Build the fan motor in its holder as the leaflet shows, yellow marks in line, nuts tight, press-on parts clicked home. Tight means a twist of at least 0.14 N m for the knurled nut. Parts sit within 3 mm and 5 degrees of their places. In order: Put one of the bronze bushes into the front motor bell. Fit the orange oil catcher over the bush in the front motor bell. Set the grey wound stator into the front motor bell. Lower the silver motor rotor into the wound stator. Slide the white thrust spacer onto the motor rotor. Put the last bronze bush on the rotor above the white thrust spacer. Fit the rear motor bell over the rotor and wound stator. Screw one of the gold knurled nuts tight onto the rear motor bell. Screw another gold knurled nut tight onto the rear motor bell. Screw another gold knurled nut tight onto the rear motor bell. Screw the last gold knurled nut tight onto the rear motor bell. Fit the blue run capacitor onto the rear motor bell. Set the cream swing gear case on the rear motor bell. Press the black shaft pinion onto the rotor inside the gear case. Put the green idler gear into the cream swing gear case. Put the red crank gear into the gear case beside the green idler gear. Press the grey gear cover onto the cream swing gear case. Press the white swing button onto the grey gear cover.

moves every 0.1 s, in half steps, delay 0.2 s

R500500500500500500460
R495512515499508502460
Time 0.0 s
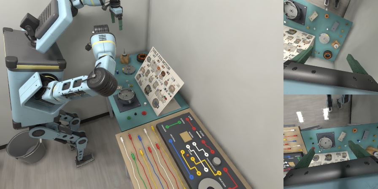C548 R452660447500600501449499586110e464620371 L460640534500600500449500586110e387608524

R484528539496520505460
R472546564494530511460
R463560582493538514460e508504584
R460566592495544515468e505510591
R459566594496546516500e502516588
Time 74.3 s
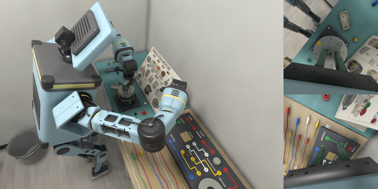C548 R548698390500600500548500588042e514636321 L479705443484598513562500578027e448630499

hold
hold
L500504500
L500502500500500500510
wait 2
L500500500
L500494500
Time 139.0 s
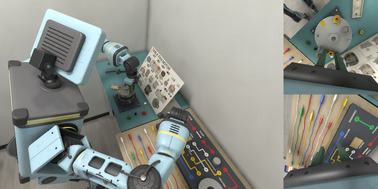C548 R542698348500600500548500588042e507636279 L490704439500600500522500597026e427641482

L500500500500382500500e499488498
L500500500498382501500
L500498500498382501500e499482496
L500498500500382500500
L500500500501382502500
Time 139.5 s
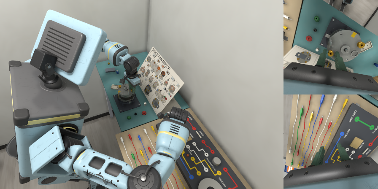C548 R542698348500600500548500588042e507636279 L490704439500600500422500563026e427638482

L500502500499384503500e499486496
L500500500498384501500
L500500500500408500473
L500500500500458500500
L500500500500490500500
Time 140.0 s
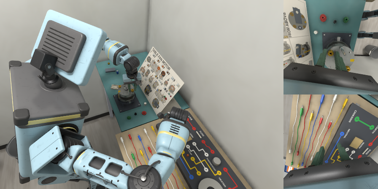C548 R542698348500600500548500588042e507637279 L490704439500600500406500465026e427635481

hold
L500500500500528500500e498500501
L500500500500574500500
L500500500502606499500e499508503
L500500500499618498500
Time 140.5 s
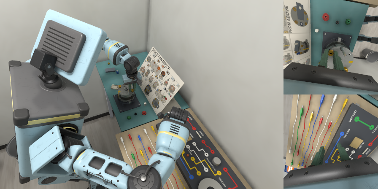C548 R542698348500600500548500588042e507636279 L490704439499600500401499485017e427635481

L500500500499618498500
L500500500500618500500e502516503
L500500500500616500500
L500500500499616498500e501508502
L500500500499618498500
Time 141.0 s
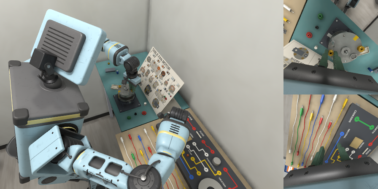C548 R542698348500600500548500588042e507636279 L490704439499600500444500583017e427639482

L500500500502618499500
L500500500502618499500e499510503
L500500500500618500500
L500500500500618500500
L500500500500618500500e498510504
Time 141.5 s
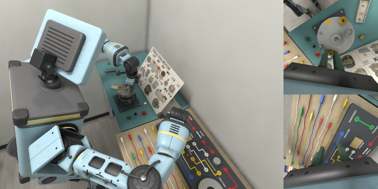C548 R542698348500600500548500588042e507636279 L490704439500600500550500587017e427642483

L500500500501618497500
L500500500501614497500e498506504
L500500500502612499500
L500500500502612499500e500504500
L500500500500612500500
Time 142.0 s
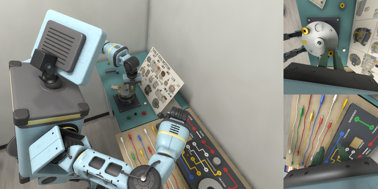C548 R542698348500600500548500588042e507637279 L490704439500600500600500495017e427645483

L500500500500614500500e500504500
L501500502499612498500
L501500502499612498500
L501500502501614497500e498506504
L500500500501614497500
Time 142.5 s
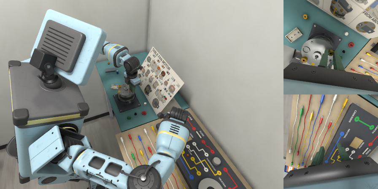C548 R542698348500600500548500588042e507636279 L490704439499600500545500410017e427647483

L500500500500604500500e500502500
L500500500500564500500
hold
hold
L500500500500500500500
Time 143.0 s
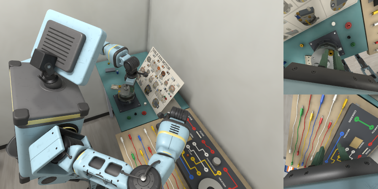C548 R542698348500600500548500588042e507636279 L490704439500600500474500403017e427648483

hold
L500500500500500500510
L500500500500500500509
hold
hold
L500500500500492500500
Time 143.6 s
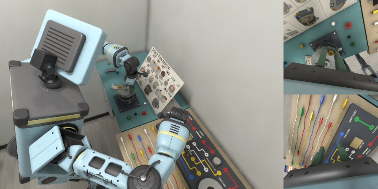C548 R542698348500600500548500588042e507636279 L490704439500600500474500403026e427648483

L500500500500452500500
L500500500500410500500
L500500500500392500500e498494501
L500500500500390500500
L500500500498388501500e499488498
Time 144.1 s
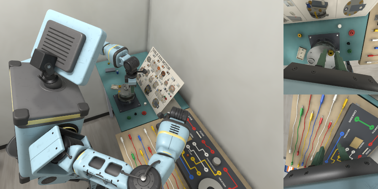C548 R542698348500600500548500588042e507636279 L490704439500600500530500405026e427647483

L500500500498388501500
L500500500501388502500
L500502500499388503500e500496500
L501500502500388500500
L500500500500386500500e501486497
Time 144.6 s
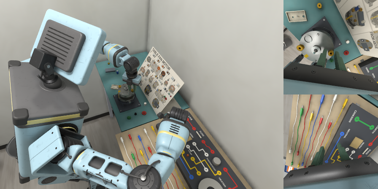C548 R542698348500600500548500588042e507636279 L490704439500600500598500480026e427645483

L499498498498386501500
L500498500498384501500
L501502502501384502500e501492497
L500502500501382502500
L499500498500382500500e499486498
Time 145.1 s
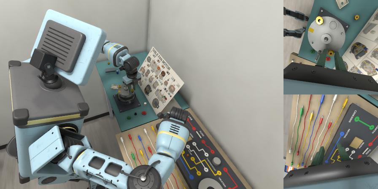C548 R542698348500600500548500588042e507636279 L490704439500600500563500578026e427643483

L500500500498382501500
L500498500498382501500
L500498500500382500500e499484496
L500502500500382500500
L500500500500384500500
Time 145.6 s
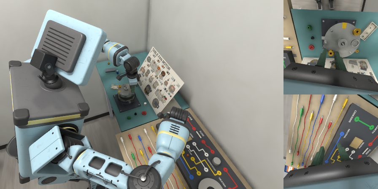C548 R542698348500600500548500588042e507636279 L490704439500600500457500590026e427640482

L498502501498382501500e501488497
L500498500498382501500
L500500500500382500500e499484496
L500498500500382500500
L499500498498408501474
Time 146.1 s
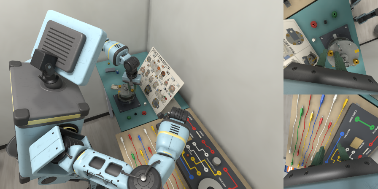C548 R542698348500600500548500588042e507636279 L490704439500600500400500502026e427636481

L500502500500456500500
hold
L500500500500500500500
L500500500500526500500e502500499
L500500500500574500500
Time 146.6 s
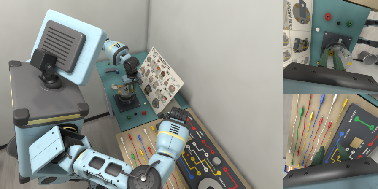C548 R542698348500600500548500588042e507636279 L490704439500600500408500461017e427635481

L500500500500608500500e499508503
L500500500500618500500
L500500500502618499500
L500500500499616498500e499514506
L500500500499618498500
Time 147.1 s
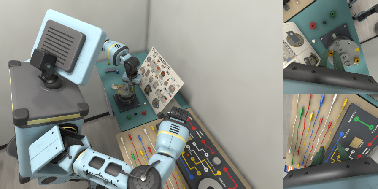C548 R542698348500600500548500588042e507636279 L490704439500600500413500550017e427638481

L500500500500618500500
L500500500500618500500e499510503
L500500500499618498500
L500500500501618497500e499508503
L500500500502618499500
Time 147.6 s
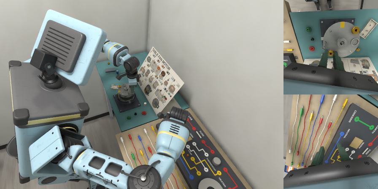C548 R542698348500600500548500588042e507636279 L490704439500600500508500600017e427642483

L500500500502616499500
L500500500500618500500e502506499
L500500500500616500500
L500500500502614499500
L500500500501614497500e499508503
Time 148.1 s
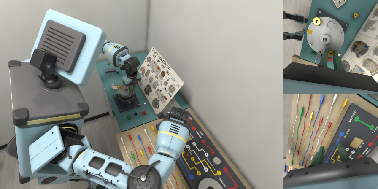C548 R542698348500600500548500588042e507636279 L490704439499600500593501538017e427644483

L500500500499612498500
L500500500500612500500
L500500500501612497500e500502500
L500500500501612497500
L500500500500612500500
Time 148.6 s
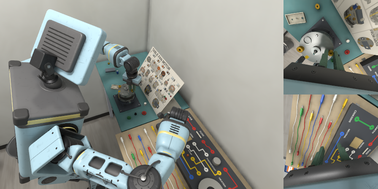C548 R542698348500600500548500588042e507636279 L490704439500600500577500436017e427646483

L500500500500614500500e501508502
L500500500500612500500
L501500502499604498500e500502500
L501500502499566498500
hold
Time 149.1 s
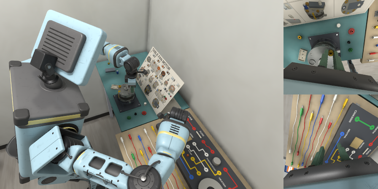C548 R542698348500600500548500588042e507636279 L490705439500600500484500401017e427648483

L501500502500504500500
hold
hold
L501500502500498500510
L501500502500498500509
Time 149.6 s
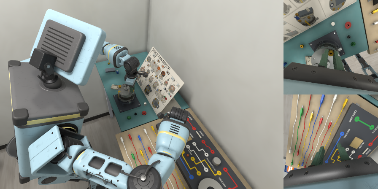C548 R542698348500600500548500588042e507636279 L490705439500600500474500404017e427648483

hold
hold
L499500498500492500500
L499500498500454500500
L500500500500412500500
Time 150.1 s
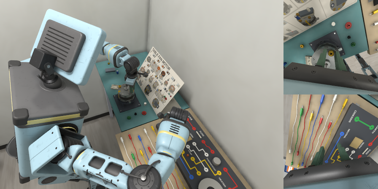C548 R542698348500600500548500588042e507636279 L490705439500600500477500403026e427648483

L500500500500392500500e500492500
L500500500498388501500
L500500500498388501500
L500500500499388503500e501490497
L498502501499388503500
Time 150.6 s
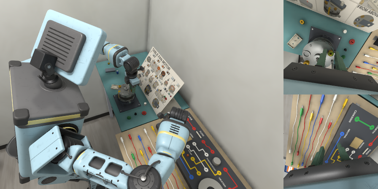C548 R542698348500600500548500588042e507636279 L490704439500600499567499426026e427647484

L500500500500388500500
L500500500500388500500e498494501
L500498500500388500500
L500500500499386503500e501488497
L500500500499384503500
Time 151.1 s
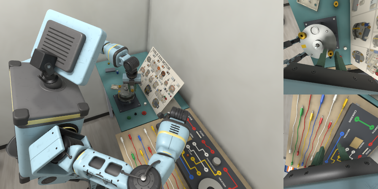C548 R542698348500600500548500588042e507636279 L490705439500600500598500522026e427645483

L500500500500384500500
L500502500500382500500e499488498
L500500500498382501500
L499498498498382501500
L500500500498382501500e501488497
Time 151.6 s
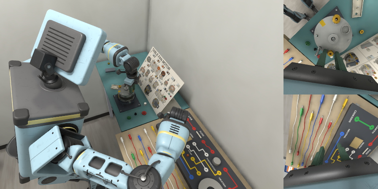C548 R542698348500600500548500588042e507636279 L490705439500600500524500597026e427642483

L500500500500384500500
L500500500501382502500
L500500500499382503500e501486494
L500500500498382501500
L500500500500382500500e498482497
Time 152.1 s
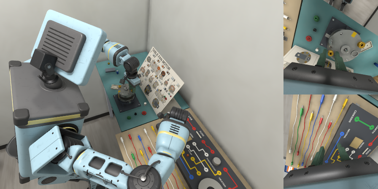C548 R542698348500600500548500588042e507636279 L490705439499600500423500563026e427639482

L500502500500382500500
L500498500500382500500
L500498500500410500474e499486496
L500500500500458500500
hold
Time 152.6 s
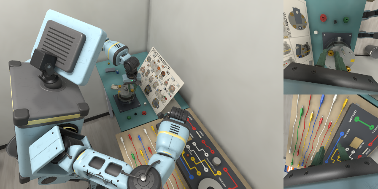C548 R542698348500600500548500588042e507636279 L490705439500600500406500465024e427635481

hold
L500500500500526500500
L500500500500570500500
L500500500500602500500e501514504
L500500500500612500500
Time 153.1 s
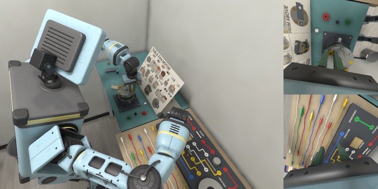C548 R542698348500600500548500588042e507636279 L490704439500600500401500485017e427636481

L500500500500614500500e499514506
L500500500499612498500
L500500500499614498500e498508504
L500502500499614498500
L500502500502612499500
